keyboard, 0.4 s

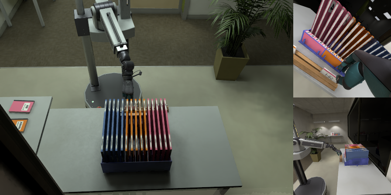R -71 1239 1044, 0 99 -11, 6 -11 -99, 17, tips 15 31 122, 24 63 123, 6 64 123, -9 31 78, -18 32 70. Base. Camera 1359, 2 76 65, 100 -3 0

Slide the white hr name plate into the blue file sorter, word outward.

> d5 f1 w1 i1
